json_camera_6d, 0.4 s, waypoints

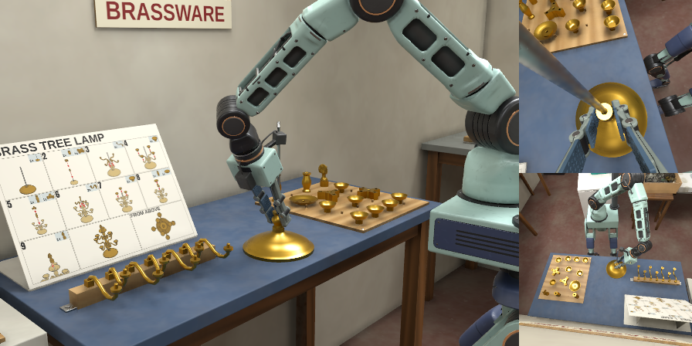R 40 95 1269, 33 73 60, 79 14 -60, 27. Base. Camera 460, -1 -97 -23
{"arm": {"position": [0.040, 0.095, 1.269], "rotation": [0.524, -0.667, 0.530, 0.786, 0.139, -0.603], "gripper": 0.027}, "base": [0.000, 0.000, 0.000]}

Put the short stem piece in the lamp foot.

{"arm": {"position": [0.040, 0.096, 1.269], "rotation": [0.525, -0.665, 0.532, 0.786, 0.138, -0.602], "gripper": 0.043}, "base": [0.000, 0.000, 0.000]}
